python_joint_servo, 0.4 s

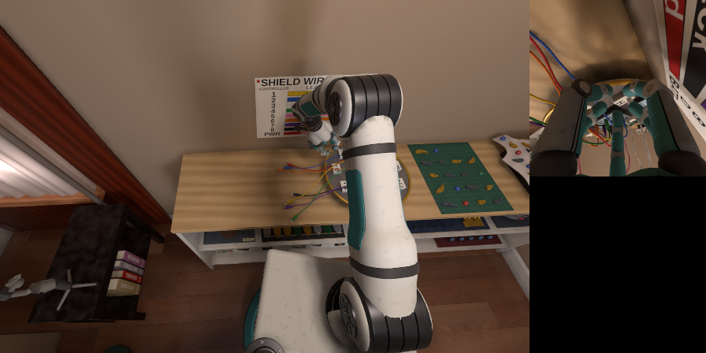R joints -16 51 85 -41 52 120, 675 39 104, 12 -51 -85, 20 -83 52, 35, tips 0 -25 147, 24 -8 146, 15 21 146, -15 20 147, -24 -8 146. Torso joints 732. Base. Camera 12 199 864, 52 9 -85, 16 -99 0
arm.servo_j([-0.276, 0.899, 1.491, -0.716, 0.913, 2.102])
arm.gripper.move(0.035)
arm.move_thumb(0.000, -0.025, 0.147)
arm.move_index(0.024, -0.008, 0.146)
arm.move_middle(0.015, 0.021, 0.146)
arm.move_ring(-0.015, 0.020, 0.147)
arm.move_little(-0.024, -0.008, 0.146)
torso.move(0.732)
base.move(0.000, 0.000, 0.000)

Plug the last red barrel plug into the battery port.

arm.servo_j([-0.271, 0.870, 1.501, -0.688, 0.919, 2.069])
arm.move_ring(-0.015, 0.021, 0.147)
arm.move_little(-0.023, -0.008, 0.147)
